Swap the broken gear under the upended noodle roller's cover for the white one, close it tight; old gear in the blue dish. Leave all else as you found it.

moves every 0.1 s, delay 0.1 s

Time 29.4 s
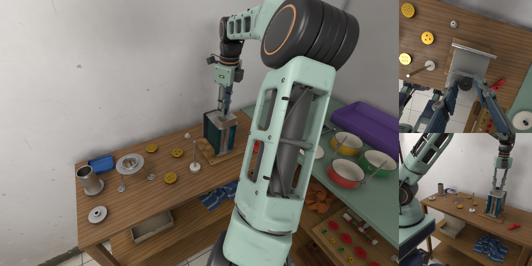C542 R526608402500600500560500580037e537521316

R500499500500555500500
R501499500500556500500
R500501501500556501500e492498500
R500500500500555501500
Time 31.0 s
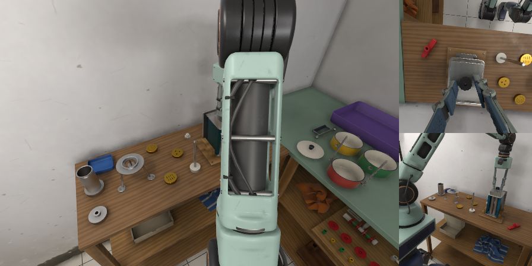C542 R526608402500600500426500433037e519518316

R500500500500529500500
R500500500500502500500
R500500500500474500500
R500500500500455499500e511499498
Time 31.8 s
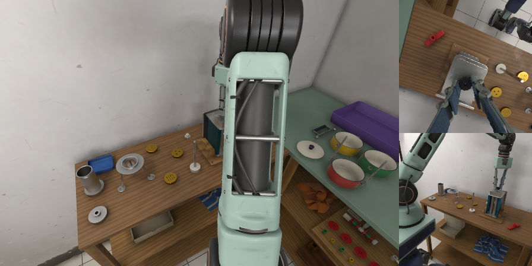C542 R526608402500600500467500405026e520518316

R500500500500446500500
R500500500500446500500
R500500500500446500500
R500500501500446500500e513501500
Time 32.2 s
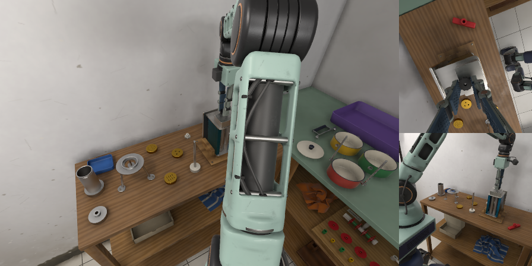C542 R526608402500600500554500416025e525518316

R500500501500445500500
R500500501500446500500
R500500501501446499500
R500500501501445500500
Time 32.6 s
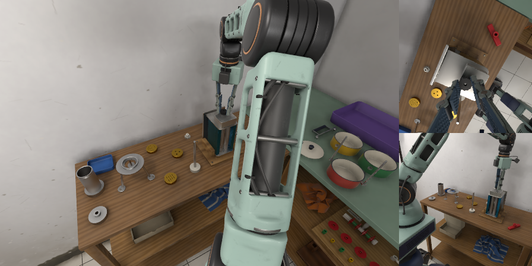C542 R526608402500600499596500471025e529519316

R500500501500445500500
R500500501500445499500e513503500
R500500501501446499500
R500500501501446500500
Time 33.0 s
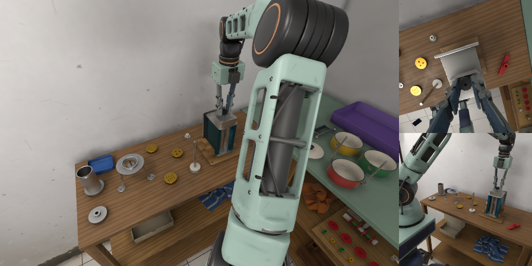C542 R526608402500600499586500551025e534520316

R499499501501446500500
R499499501501449500500
R499498500500468500500
R500498500500488500500
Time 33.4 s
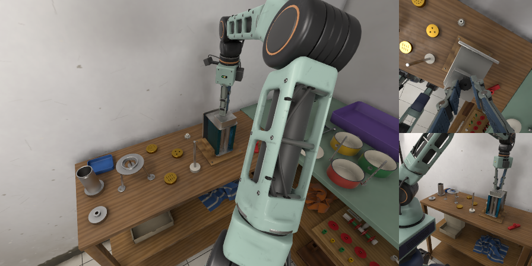C542 R526608402500600500529500596025e538521316

hold
hold
hold
R500494500500507500500
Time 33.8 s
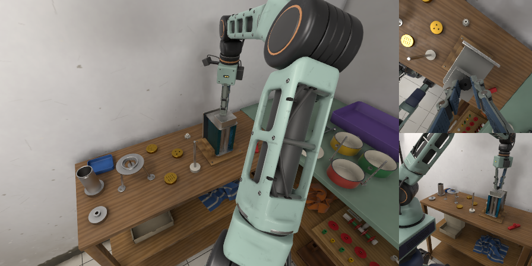C542 R526607402500600500524500597025e539521316

R499488501500515500500
R496486507500522500500
R493490513499526500500
R491497517499529500500
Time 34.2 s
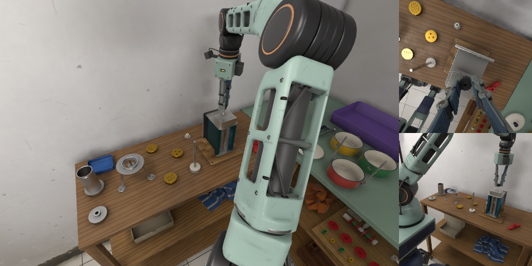C542 R524602405500600500552500585025e536522318

R491502518500531500500
R493510514501531500500e495510513
R495518510501529500500
R498525504500520501500
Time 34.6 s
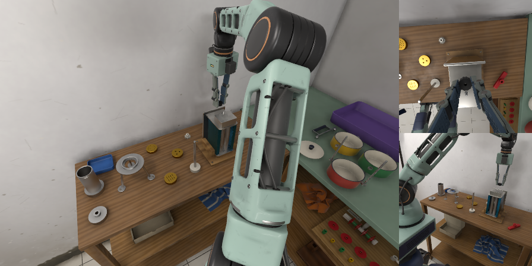C542 R521605410500600500582500558025e533525323

R499527501500511501500
R501522500
R500514500501501500540
R500506500501500500540
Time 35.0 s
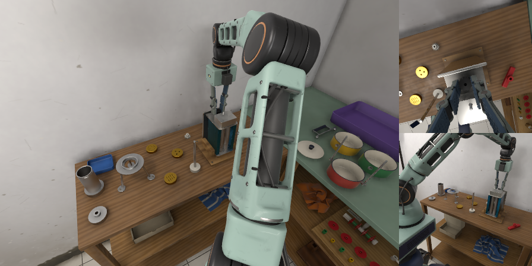C542 R521615411500600500589500545025e533527326

R500502500500500500540
R501500500500500500540
R500500500500500500540
hold
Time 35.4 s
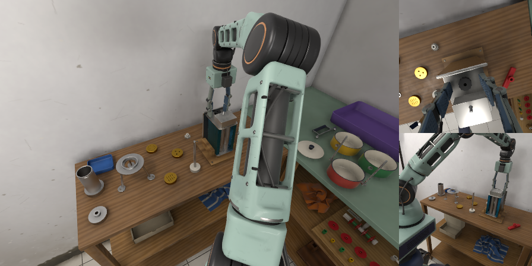C542 R521616411500600500589500545076e533527326

hold
hold
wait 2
R503500494
R506499488
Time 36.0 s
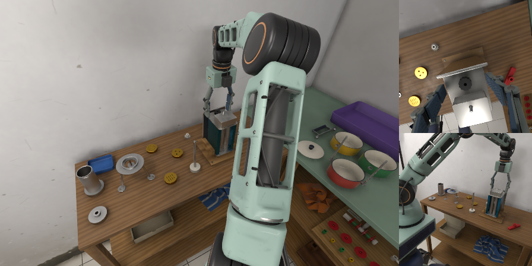C542 R521616411500600500589500545088e533527325

R511498479
R513498473
R512499476
R508499484
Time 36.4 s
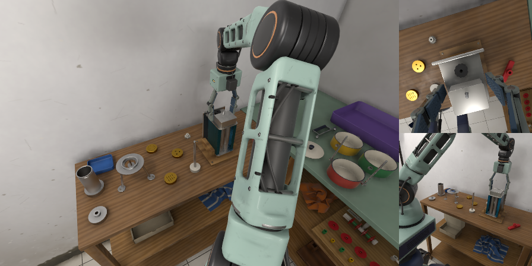C542 R525616403500600500589500545088e535521318

R504500492
hold
hold
R500500501500500499476
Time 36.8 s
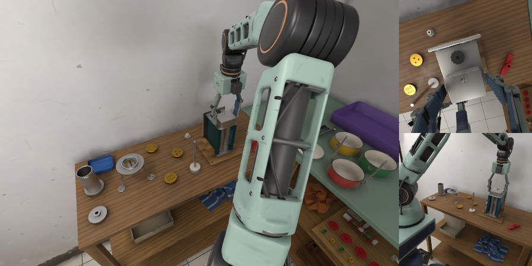C542 R527615398499600500589500545088e535519314

hold
R500500500500500500500
hold
hold
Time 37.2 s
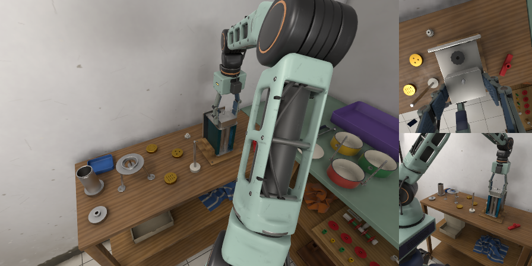C542 R527615399500600500589500545072e535519315

hold
R500500500500500500492
hold
hold
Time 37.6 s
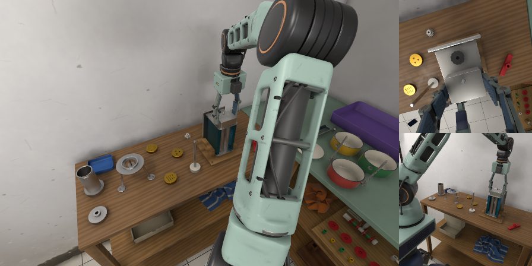C542 R527615399500600500589500545071e535519315

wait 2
R500496500
R500490500
R500477500
R499467499
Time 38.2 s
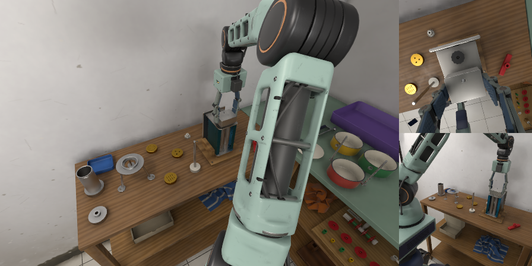C542 R527612398500600500589500545071e535518314

R494466495
R486471489
R475482480
R464492471499500500500
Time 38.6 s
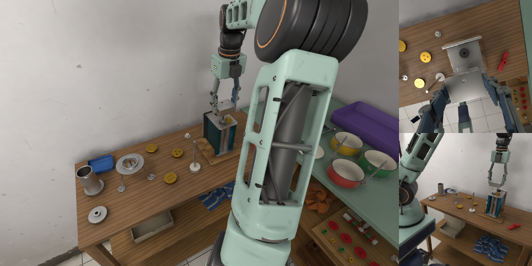C542 R523599395500600501589500545071e532515309

R459501468
R459507467
R459512467
R461515468e491493483
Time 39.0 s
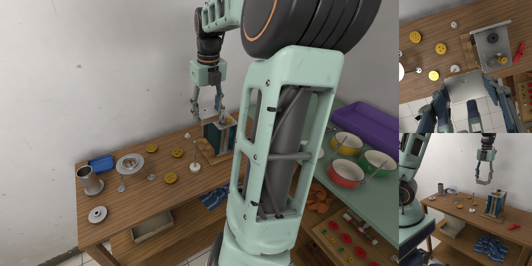C542 R506600382501600500589499545071e525509299

R461517469
R462518470
R460519469
R460519468
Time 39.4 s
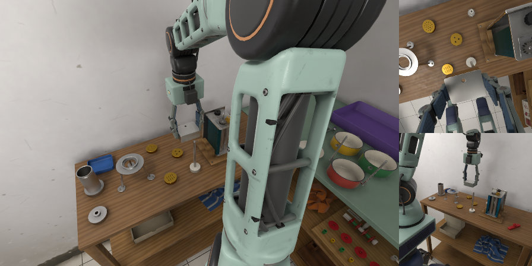C542 R489608368501600500589499545071e520506293

R461519468
R462519469
R462521470
R463524471
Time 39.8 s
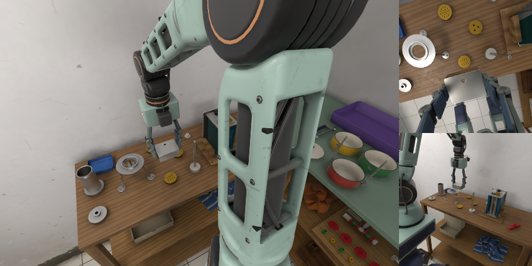C542 R473616355501600500589499545071e516505290

R468531474
R474538479
R482545486
R489549492e491514534
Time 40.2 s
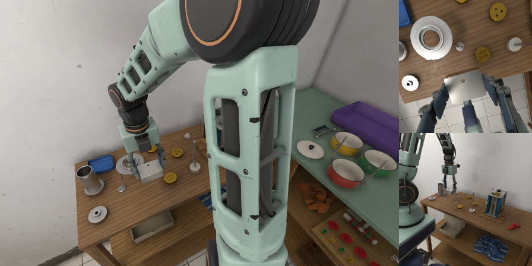C542 R460631345501600500589499545071e511507295

R495551496
R497551498500500501500
R498541499
R500531500
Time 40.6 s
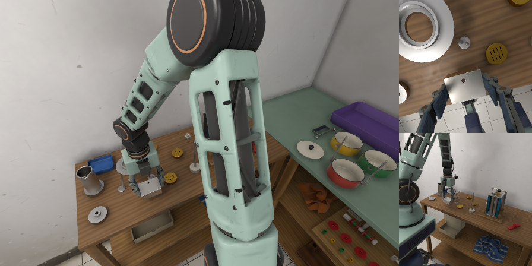C542 R457655343500600499589500545071e504517313

R501520500
R500512500
R500505500
hold
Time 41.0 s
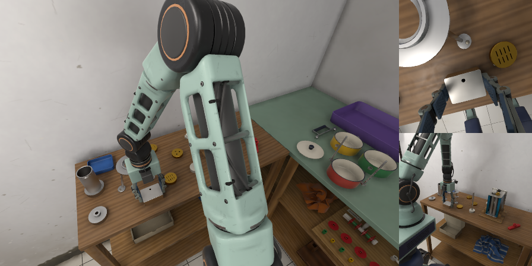C542 R457660343501600500589499545071e501519316

hold
R500500500500500500500
hold
hold
hold
